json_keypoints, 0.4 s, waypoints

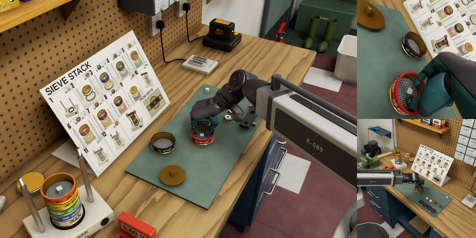R 608 -178 41, 7 -11 -99, 84 55 0, 6, tips 15 30 122, 16 66 122, 7 35 81, -8 31 73, -18 31 64. Base. Camera 166 541 794, 46 -62 -64, -80 -60 0
{"arm": {"points": [599.1, -165.2, 159.8, 597.1, -185.5, 40.8, 618.6, -171.4, 40.8], "thumb": [15.3, 29.5, 121.9], "index": [15.7, 65.8, 122.4], "middle": [6.8, 34.6, 81.1], "ring": [-8.3, 30.8, 73.1], "little": [-17.6, 30.9, 64.3]}, "base": [0.0, 0.0, 0.000]}

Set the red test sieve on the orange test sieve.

{"arm": {"points": [599.1, -165.3, 185.8, 593.8, -187.7, 66.8, 622.0, -169.2, 66.8], "thumb": [14.4, 23.8, 121.6], "index": [14.8, 70.7, 122.8], "middle": [5.8, 36.1, 85.0], "ring": [-8.4, 31.4, 76.4], "little": [-17.5, 30.9, 68.6]}, "base": [0.0, 0.6, 0.000]}
